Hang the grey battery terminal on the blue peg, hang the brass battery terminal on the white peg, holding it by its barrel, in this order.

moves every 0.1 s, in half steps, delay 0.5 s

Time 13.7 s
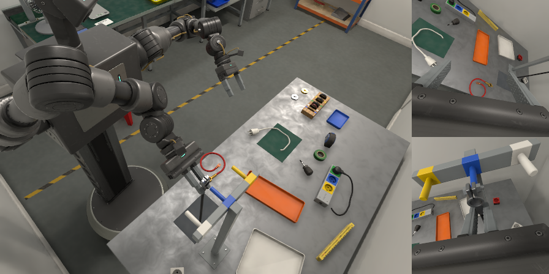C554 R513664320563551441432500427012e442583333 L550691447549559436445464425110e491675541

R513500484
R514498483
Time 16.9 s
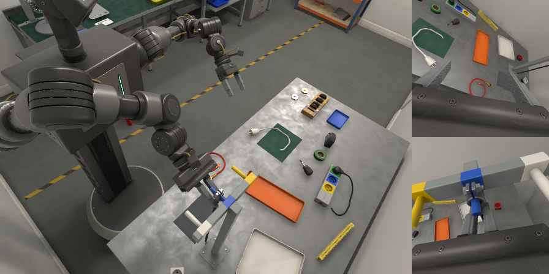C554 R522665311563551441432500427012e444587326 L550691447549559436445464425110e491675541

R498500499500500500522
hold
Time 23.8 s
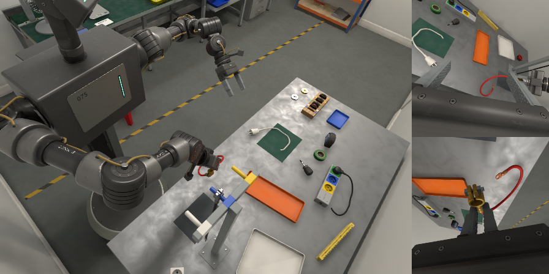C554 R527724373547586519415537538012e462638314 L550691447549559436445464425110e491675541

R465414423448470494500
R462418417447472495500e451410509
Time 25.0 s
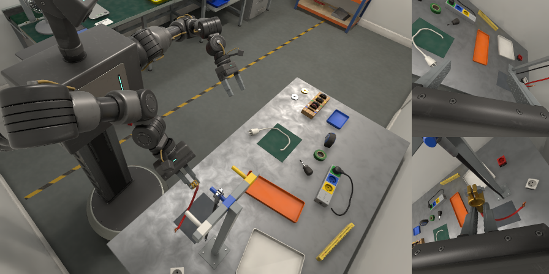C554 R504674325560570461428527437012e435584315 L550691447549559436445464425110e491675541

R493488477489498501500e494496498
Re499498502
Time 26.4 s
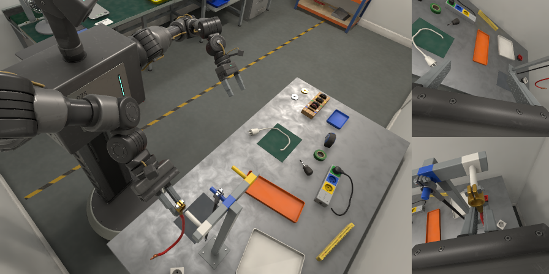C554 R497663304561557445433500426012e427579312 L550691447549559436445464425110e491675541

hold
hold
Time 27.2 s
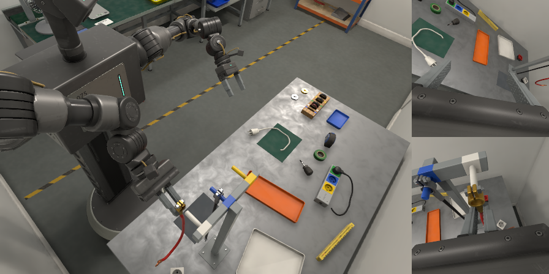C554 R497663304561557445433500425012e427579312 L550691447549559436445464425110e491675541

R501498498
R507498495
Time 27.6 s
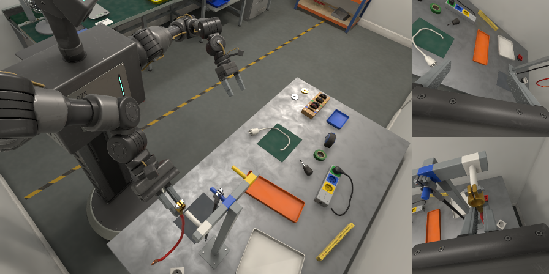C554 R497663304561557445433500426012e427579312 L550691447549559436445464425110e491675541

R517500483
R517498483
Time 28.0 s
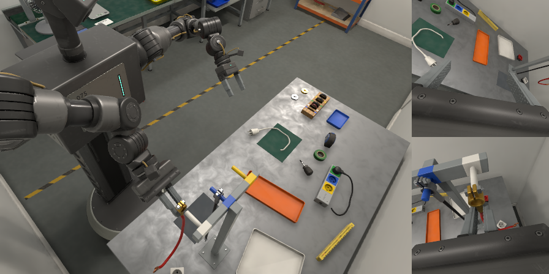C554 R498663303561557445433500426012e427580311 L550691447549559436445464425110e491675541

R517498483
R514500486
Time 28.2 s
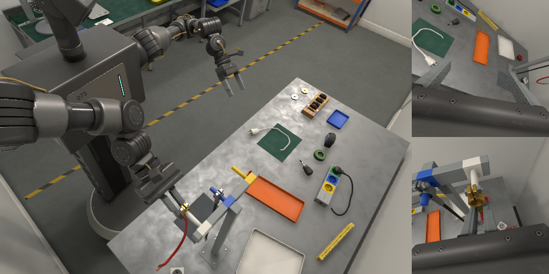C554 R500663301561557445433500426012e427581309 L550691447549559436445464425110e491675541

R510502490
R507502495
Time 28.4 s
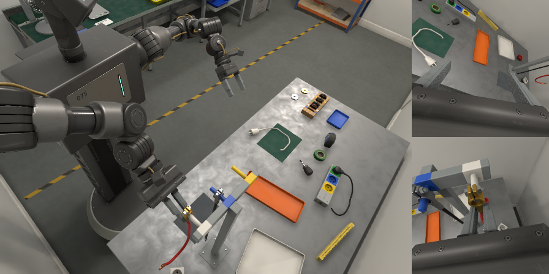C554 R502663299561557445433500426012e427582307 L550691447549559436445464425110e491675541

hold
hold
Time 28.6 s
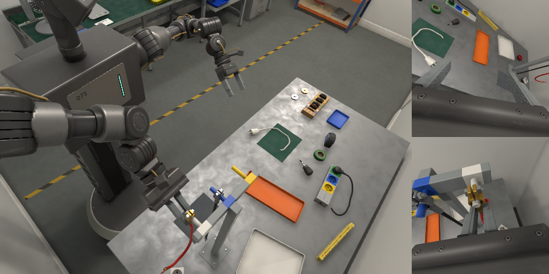C554 R504663297561557445433500426012e427583306 L550691447549559436445464425110e491675541

hold
hold
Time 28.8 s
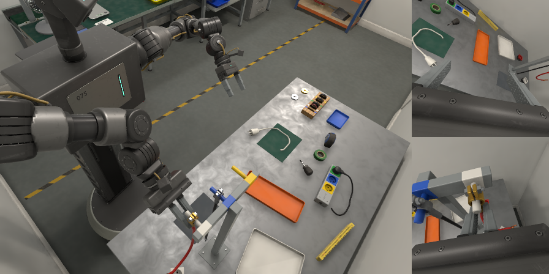C554 R505664296561557445433500426012e427584305 L550691447549559436445464425110e491675541

hold
hold
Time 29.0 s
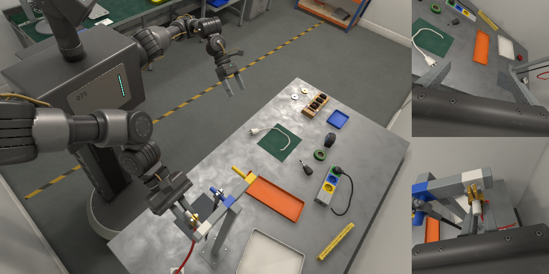C554 R506664296561557445433500426012e427585305 L550691447549559436445464425110e491675541

hold
hold
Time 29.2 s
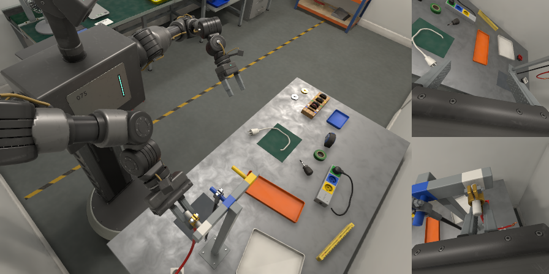C554 R506664296561557445433500426012e427584305 L550691447549559436445464425110e491675541

hold
hold
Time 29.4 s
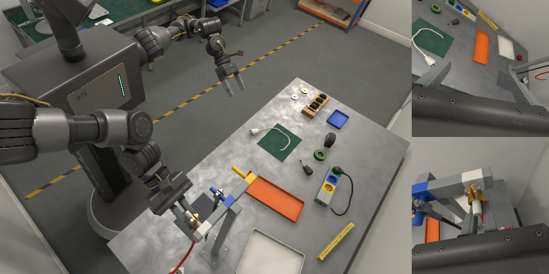C554 R506664296561557445433500426012e427584305 L550691447549559436445464425110e491675541

hold
hold
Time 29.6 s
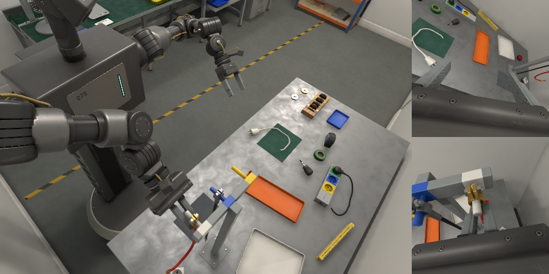C554 R506664296561557445433500426012e427584305 L550691447549559436445464425110e491675541

hold
R500500500500500500540
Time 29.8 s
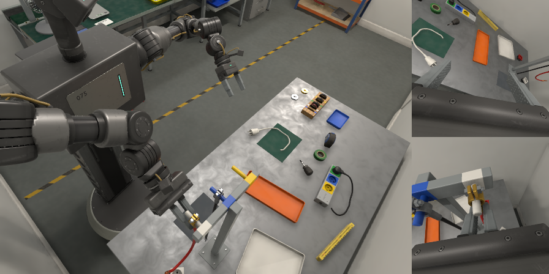C554 R506664296561557445433500426012e427584305 L550691447549559436445464425110e491675541

R500500500500500500540
R500500500500500500540
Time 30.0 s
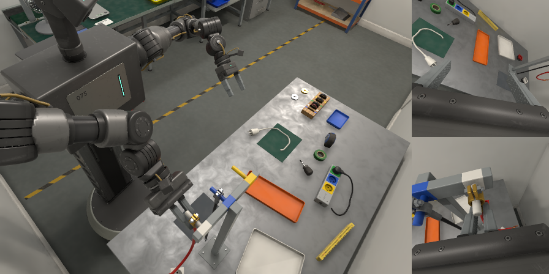C554 R506664296561557445433500426012e427584305 L550691447549559436445464425110e491675541

R498500499500500500528
hold
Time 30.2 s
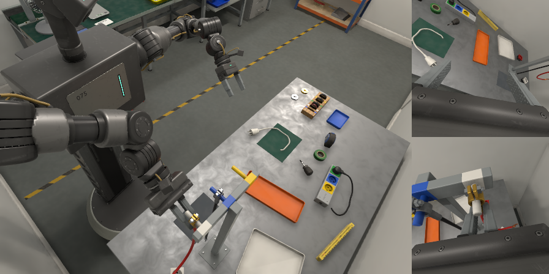C554 R506664296561557445433500426012e427584305 L550691447549559436445464425110e491675541

hold
R500500500
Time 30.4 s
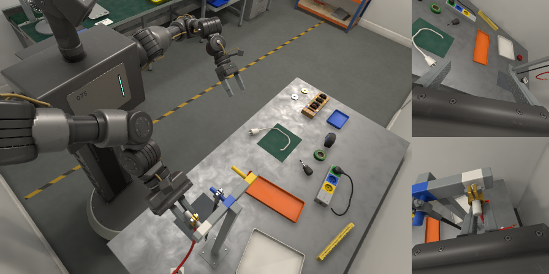C554 R506664296561557445433500426028e427585305 L550691447549559436445464425110e491675541

hold
R499500502
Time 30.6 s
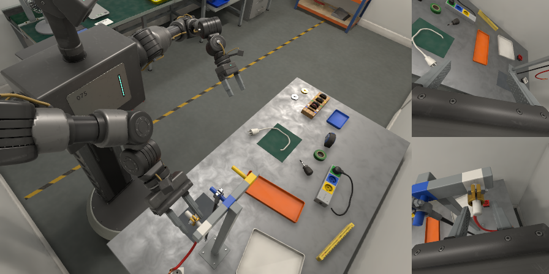C554 R506664296561557445433500425056e427585305 L550691447549559436445464425110e491675541

R491500508
R478500518
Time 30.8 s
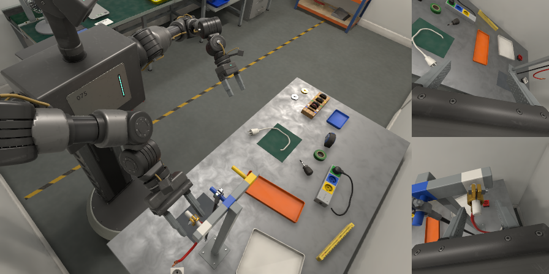C554 R505664296561557445433500425056e427585305 L550691447549559436445464425110e491675541

R458502533502502504500e494476529
R439508546505504509500e491468539
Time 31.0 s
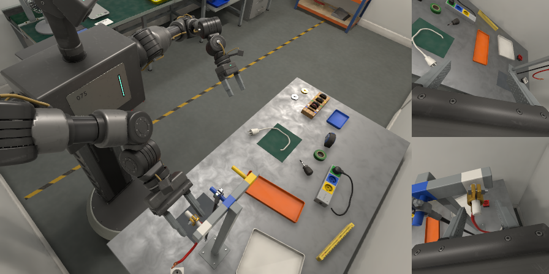C554 R506664296561557445433500426056e427585305 L550691447549559436445464425110e491675541

R418518547512508523500e483468533
R403530543518514538500
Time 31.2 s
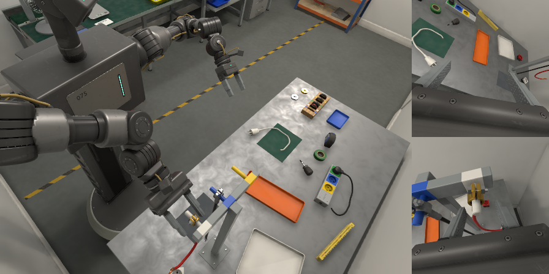C554 R505664296561557445433500425056e427584305 L550691447549559436445464425110e491675541

R400536534519518546500
R405534528517518545500
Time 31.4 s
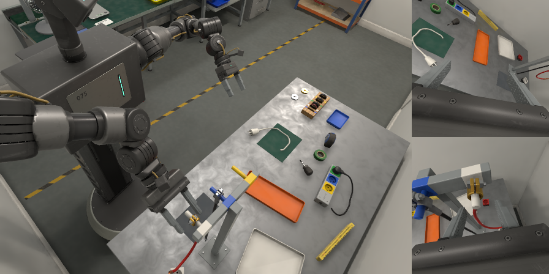C554 R501664299561558445433500426056e427582308 L550691447549559436445464425110e491675541

R427526523512516536500
R451516516508512525500
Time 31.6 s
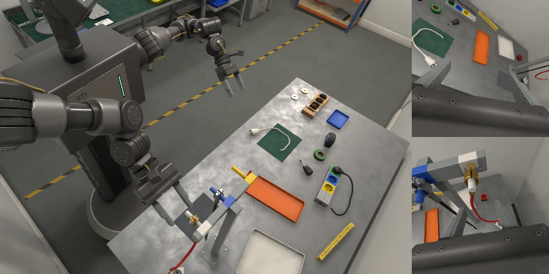C554 R493666305555563446431498427056e425579311 L550691447549559436445464425110e491675541

R473508511504506514500
R489502504502502507500
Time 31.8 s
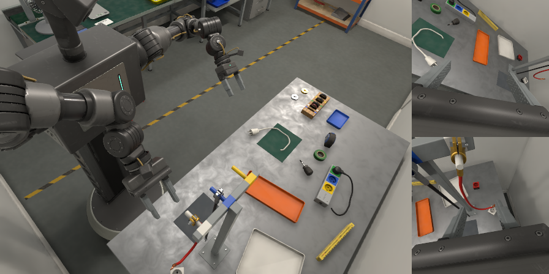C554 R483669309541574448428491431056e424576313 L550691447549559436445464425110e491675541

hold
hold
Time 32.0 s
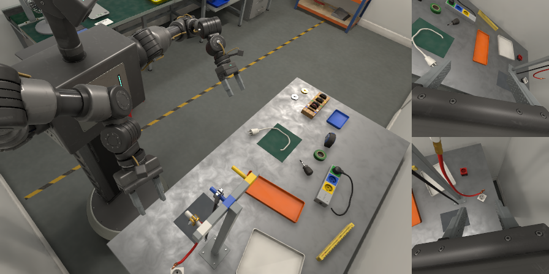C554 R474672311528581449426485435056e423576314 L550691447549559436445464425110e491675541

hold
hold
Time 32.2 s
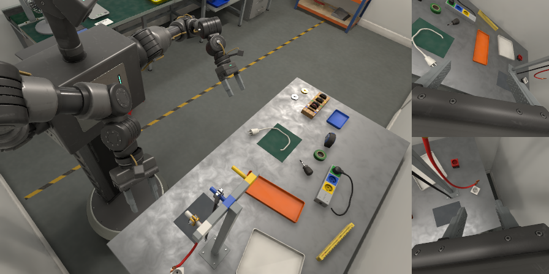C554 R471673312522584450425482436056e423576314 L550691447549559436445464425110e491675541

hold
hold
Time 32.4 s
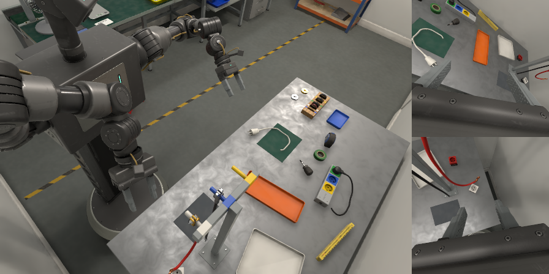C554 R471673312521584450425481436056e423576314 L550691447549559436445464425110e491675541

hold
hold
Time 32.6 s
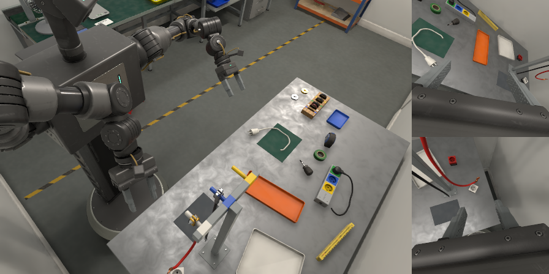C554 R471673312521584450425481436056e423576314 L550691447549559436445464425110e491675541

hold
hold
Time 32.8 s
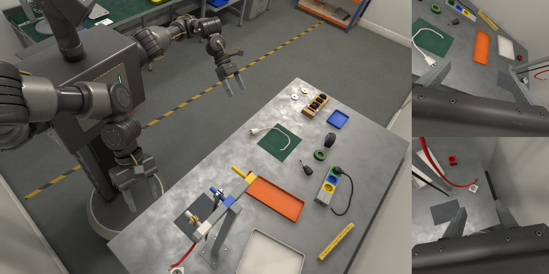C554 R471673312521584450425481436056e423576314 L550691447549559436445464425110e491675541

hold
hold
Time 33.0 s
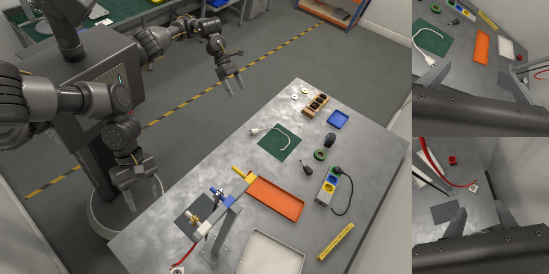C554 R471673312521584450425481436056e423576314 L550691447549559436445464425110e491675541

hold
hold
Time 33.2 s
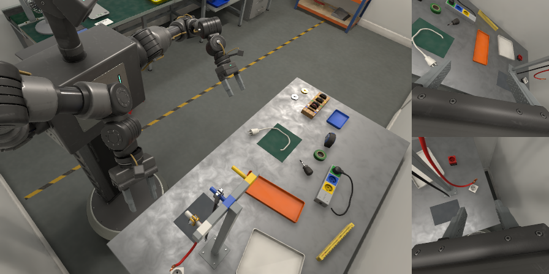C554 R471673312521584450425481436056e423576314 L550691447549559436445464425110e491675541

hold
hold
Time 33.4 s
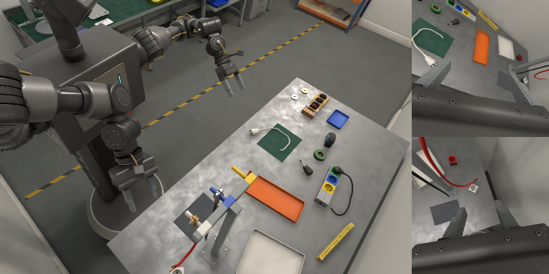C554 R471673312521584450425481436056e423576314 L550691447549559436445464425110e491675541

hold
hold
